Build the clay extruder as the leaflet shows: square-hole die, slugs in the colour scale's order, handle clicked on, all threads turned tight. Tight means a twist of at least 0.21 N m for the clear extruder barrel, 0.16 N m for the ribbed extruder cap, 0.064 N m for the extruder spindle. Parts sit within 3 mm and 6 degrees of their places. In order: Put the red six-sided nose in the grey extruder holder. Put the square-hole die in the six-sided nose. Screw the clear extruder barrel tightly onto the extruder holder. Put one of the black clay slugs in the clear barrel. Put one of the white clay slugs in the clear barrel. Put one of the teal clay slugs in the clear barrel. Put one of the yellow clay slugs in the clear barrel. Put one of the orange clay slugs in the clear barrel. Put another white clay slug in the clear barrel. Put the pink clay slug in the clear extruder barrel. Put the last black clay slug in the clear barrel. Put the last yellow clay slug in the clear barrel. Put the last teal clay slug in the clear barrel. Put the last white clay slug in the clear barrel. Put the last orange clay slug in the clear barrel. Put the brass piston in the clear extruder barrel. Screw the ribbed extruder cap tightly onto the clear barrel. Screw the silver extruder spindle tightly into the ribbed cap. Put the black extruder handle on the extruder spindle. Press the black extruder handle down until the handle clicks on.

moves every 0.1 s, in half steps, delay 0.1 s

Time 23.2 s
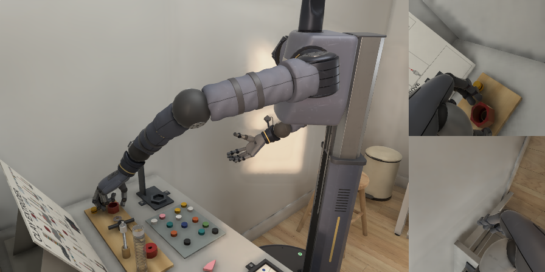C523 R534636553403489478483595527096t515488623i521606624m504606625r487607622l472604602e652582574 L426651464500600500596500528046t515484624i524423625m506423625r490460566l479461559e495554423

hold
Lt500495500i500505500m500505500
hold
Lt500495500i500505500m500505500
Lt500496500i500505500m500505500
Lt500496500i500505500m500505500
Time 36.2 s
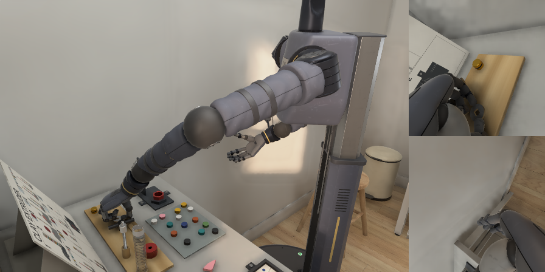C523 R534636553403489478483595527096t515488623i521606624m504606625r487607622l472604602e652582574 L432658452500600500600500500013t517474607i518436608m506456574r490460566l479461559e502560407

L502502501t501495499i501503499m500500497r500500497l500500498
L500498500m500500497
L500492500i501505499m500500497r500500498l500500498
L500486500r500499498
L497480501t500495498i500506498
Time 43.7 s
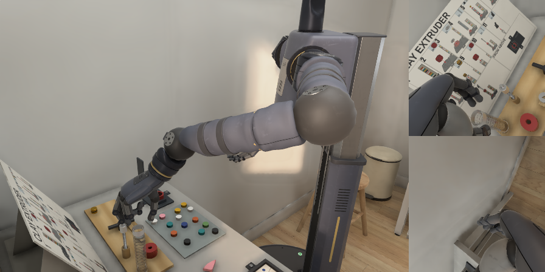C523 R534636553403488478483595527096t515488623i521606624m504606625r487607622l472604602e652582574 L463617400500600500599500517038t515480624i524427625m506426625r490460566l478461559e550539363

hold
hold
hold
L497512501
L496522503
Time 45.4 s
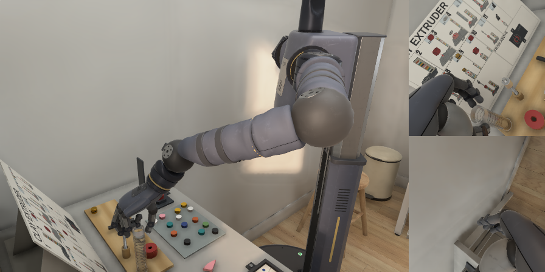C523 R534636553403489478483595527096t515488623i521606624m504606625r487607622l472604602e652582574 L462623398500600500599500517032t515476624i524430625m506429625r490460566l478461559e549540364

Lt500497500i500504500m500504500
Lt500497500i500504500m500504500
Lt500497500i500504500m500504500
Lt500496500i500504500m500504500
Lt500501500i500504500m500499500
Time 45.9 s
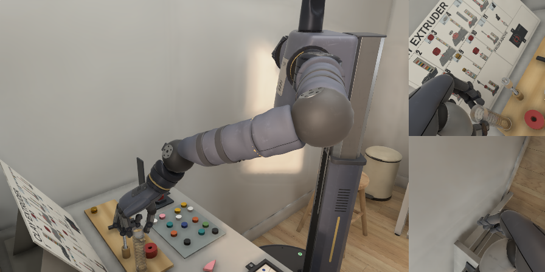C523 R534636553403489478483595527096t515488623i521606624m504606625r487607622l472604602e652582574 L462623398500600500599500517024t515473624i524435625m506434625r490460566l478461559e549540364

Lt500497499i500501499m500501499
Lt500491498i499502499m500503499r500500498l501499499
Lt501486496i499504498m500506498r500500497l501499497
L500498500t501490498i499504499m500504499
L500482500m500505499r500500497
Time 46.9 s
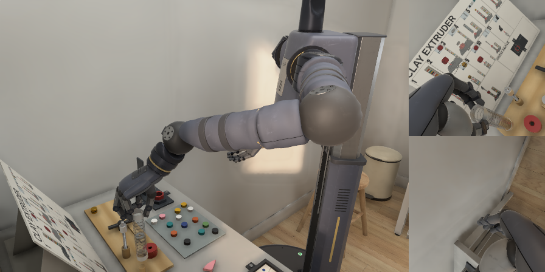C523 R534636553403488478483595527096t515488623i521606624m504606625r487607622l472604602e652582574 L463611402500600500598500518021t516471624i523436625m506435625r490460560l479460554e551539363

L498500606500498500500t500486496i499508498m500507497l500499498e428490530
L497500607500496500500r500499498l500499498e421490535
L498502606e417494542
L498500606500498500500e417496549
L500500606500496500500r500499499e414498558
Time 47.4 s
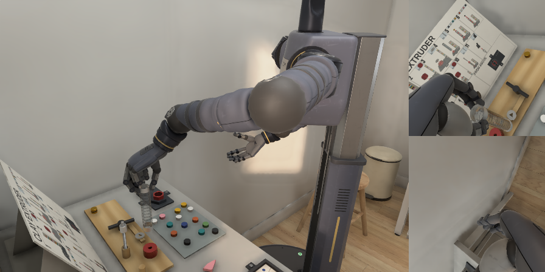C523 R534636553403489478483595527096t515488623i521606624m504606625r487607622l472604602e652582574 L462611430500600500598500520021t515471624i523436625m506435625r490459557l478458552e533536371

L500500606e417498566
L500500606500498500500e421504573
L500500606500496500500e425504577
L500498606e430506586
L499500604500498500500e438506588
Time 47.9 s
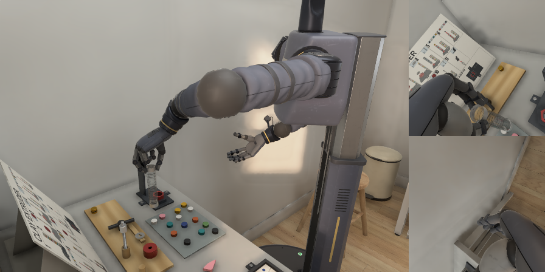C523 R534636553403489478483595527096t515488623i521606624m504606625r487607622l472604602e652582574 L462611459500600500597500523021t515471624i523436625m506435625r490458556l478458551e511537389

L500502598501498498500e447508588
L500504587500496500500e458508582
L500512560
L500520529
L499518506
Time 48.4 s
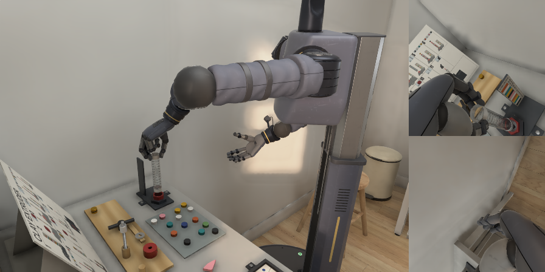C523 R534636554403489478483595527096t515488623i521606624m504606625r487607622l472604602e652582574 L462613481500600500597500526021t515471624i523436625m506435625r490458556l478458551e498539410

hold
L500500500
hold
hold
hold
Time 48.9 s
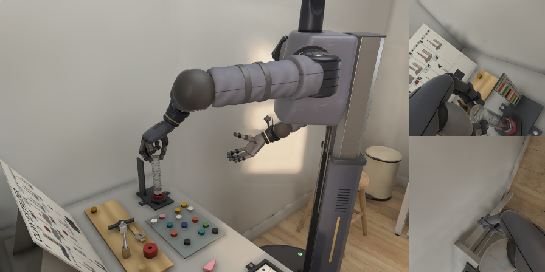C523 R534636553403489478483595527096t515488623i521606624m504606625r487607622l472604602e652582574 L461615481500600500597500526021t515471624i523436625m506435625r490458556l478458551e497540412

Le503512495
Le508542488
Le512560484
Le515566487
Le517562488
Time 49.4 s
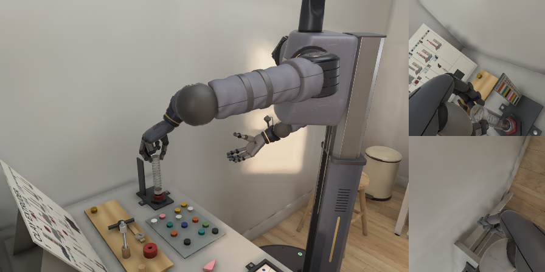C523 R534636553403489478483595527096t515488623i521606624m504606625r487607622l472604602e652582574 L461615481500600500597500526021t515471624i523436625m506435625r490458556l478458551e499548410

Le519564493
Le520564496
Le521562499
Le517546502
hold
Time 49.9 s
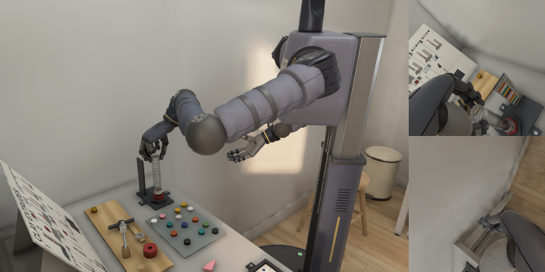C523 R534636553403489478483595527096t515488623i521606624m504606625r487607622l472604602e652582574 L462615481500600500597500526021t515471624i523436625m506435625r490458556l478458551e504565408

hold
hold
L502502501501500503500
L505506503503500504500
L506506501
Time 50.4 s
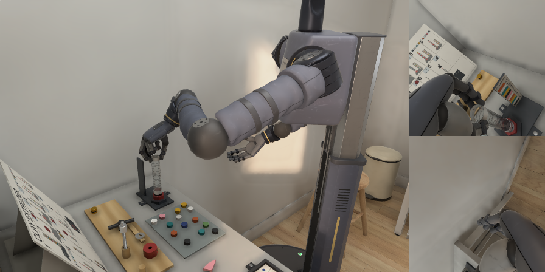C523 R534636553403489478483595527096t515488623i521606624m504606625r487607622l472604602e652582574 L462615481499600500597501526021t515471624i523436625m506435625r490458556l478458551e505568408

hold
hold
hold
L498500499
L499500497499500502500
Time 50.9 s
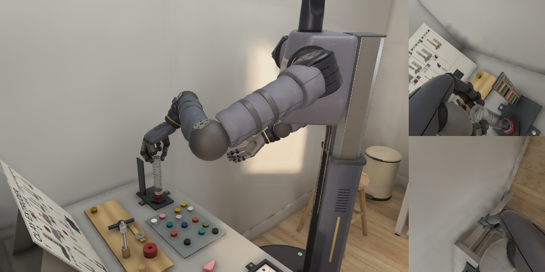C523 R534636553403489478483595527096t515488623i521606624m504606625r487607622l472604602e652582574 L462616482498600501597501525021t515471624i523436625m506435625r490458556l478458551e505568408

hold
hold
hold
L500502500
L500504500t499486497r499499499
L500506500
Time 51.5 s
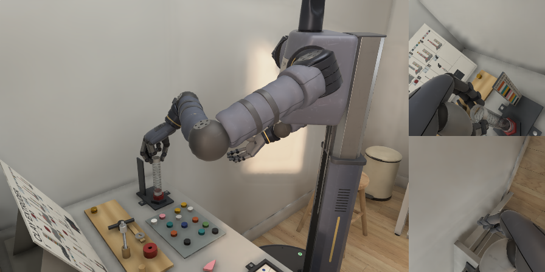C523 R534636553403489478483595527096t515488623i521606624m504606625r487607622l472604602e652582574 L462616481497600501597502525021t515471624i523436625m506435625r490458556l478458551e505568408

L500506500
L500504500
hold
hold
L500496500t502486496
L500490500
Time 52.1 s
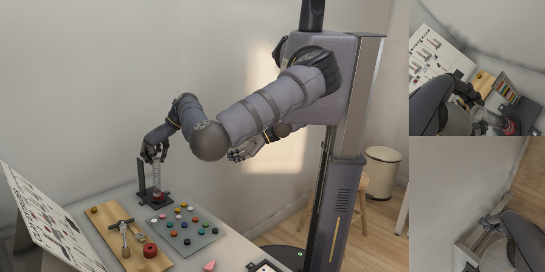C523 R534636553403489478483595527096t515488623i521606624m504606625r487607622l472604602e652582574 L462617481497600501597502525021t514472625i523437625m506435625r489457556l478458551e506569408

hold
hold
L500498500
hold
L500498500501500498500
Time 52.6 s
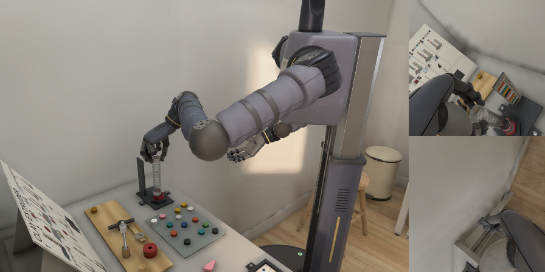C523 R534636553403489478483595527096t515488623i521606624m504606625r487607622l472604602e652582574 L462616481498600501597502525021t514472625i523437625m506435625r489457556l478458551e505568408

L500498500502500496500
L499500502502500496500
L499500502502500496500
hold
hold
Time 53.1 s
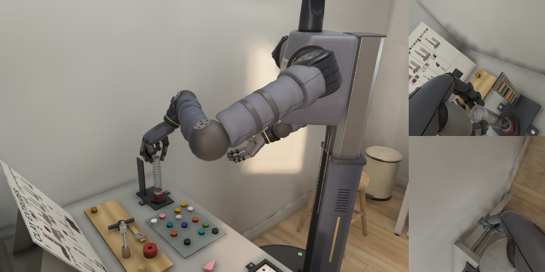C523 R534636553403489478483595527096t515488623i521606624m504606625r487607622l472604602e652582574 L462616482501600502597499525021t514472625i523437625m506435625r489457556l478458551e505568408

L503502499499500502500
L503506499
L502508501
L502508501
hold
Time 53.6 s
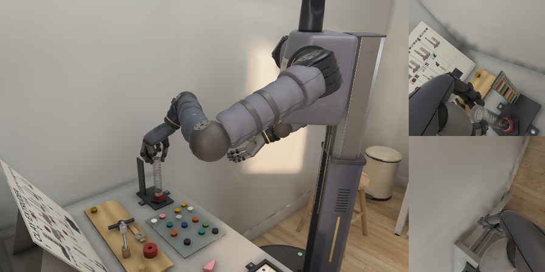C523 R534636553403489478483595527096t515488623i521606624m504606625r487607622l472604602e652582574 L462617482500600502597500526021t514472625i523437625m506435625r489457556l478458551e505569408

hold
L500500500
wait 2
L500504500
L500508500t502485496m500507498
L498510499497500501500
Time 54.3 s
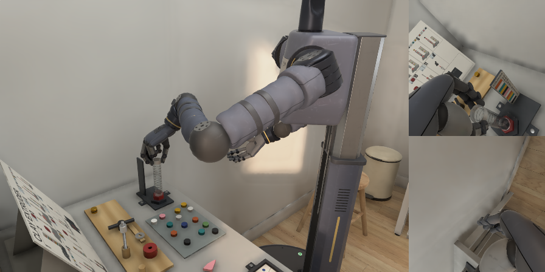C523 R534636553403489478483595527096t515488623i521606624m504606625r487607622l472604602e652582574 L462618481500600502597500526021t514472625i523437625m506435625r489457556l478458551e506569408

L497508501496500500500
hold
L500502500500506500500
L500502500501540498500
L500502500501578498500e521470437
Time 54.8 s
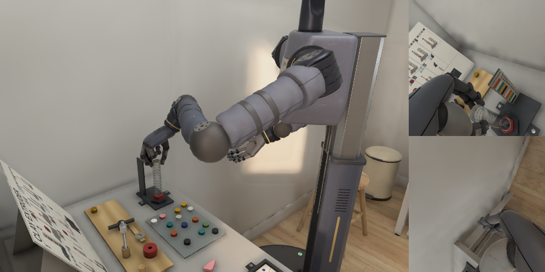C523 R534636554403489478483595527096t515488623i521606624m504606625r487607622l472604602e652582574 L462620482500600500598500520021t515472625i523437625m506436625r489457556l478458551e506570408

L501502498500596500500
L503502499500600500500
L502502501500598500500e518458453
L502502501501594498500e501436470
L502502501503584499500e488424488
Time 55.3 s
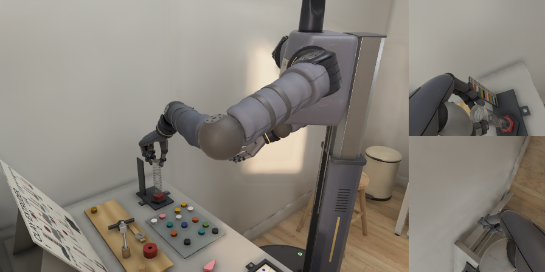C523 R534636553403488478483595527096t515488623i521606624m504606625r487607622l472604602e652582574 L462620482500600499579499438020t515472625i523437625m506436625r489457556l478458551e511561394

L498502499503572499500e484434501
L497502496500564500500
L498502499500564500500
L500500500502568501500e490510517
L502500501503570499500
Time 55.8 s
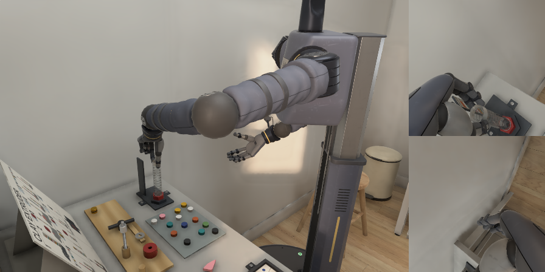C523 R534636553403489478483595527096t515488623i521606624m504606625r487607622l472604602e652582574 L462620482500600499525499403020t516472625i523437625m506436625r489457556l478458551e508549394

L502502501500580500500
L501502503500594500500e469524560
L501502503500600500500
L502502501500600500500
L500502500498600499500t499485495e464502594
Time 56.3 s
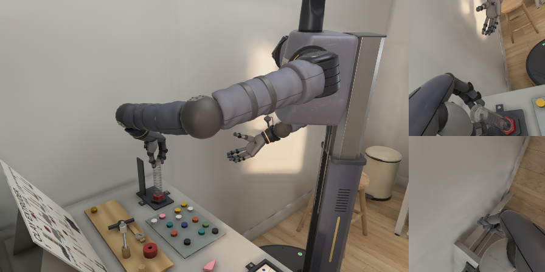C523 R534636553403489478483595527096t515488623i521606624m504606625r487607622l472604602e652582574 L463620482500600500447500415020t516472625i523437625m506436625r489457556l478458551e501554407

L501502498498600499500
L500500500497600501500
L500500500497594501500e479486590
L498500499497562501500
L499500497497526501500
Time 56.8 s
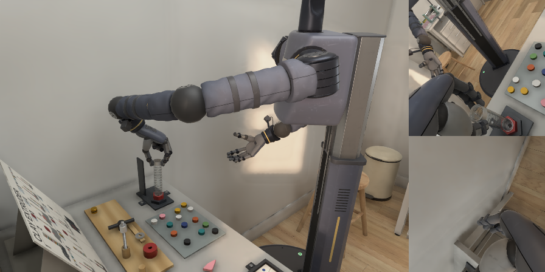C523 R534636553403489478483595527096t515488623i521606624m504606625r487607622l472604602e652582574 L463620482500600500401500486020t515471624i523437625m506436625r489457556l478458551e494553431

hold
L499500497500500500500
hold
Lt500488497i499505498m500505498
Lt500496499i500502499m500502499
